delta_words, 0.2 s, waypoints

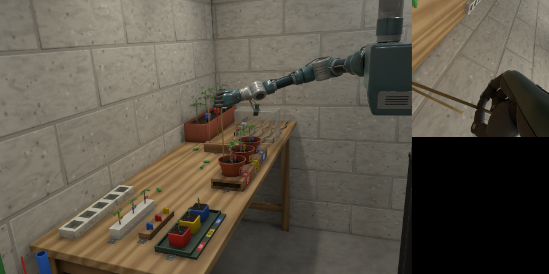R 19 304 1639, -83 21 52, -53 -1 -85, 0, tips 18 37 106, 19 52 108, 7 45 63, -10 42 57, -22 41 51. Base. Camera 549, -2 27 96, 100 6 0

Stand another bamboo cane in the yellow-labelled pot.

R right 8 up 16 near 36 ccw 1t500504499i500496498m500500500r500500500l500501499 B500500500
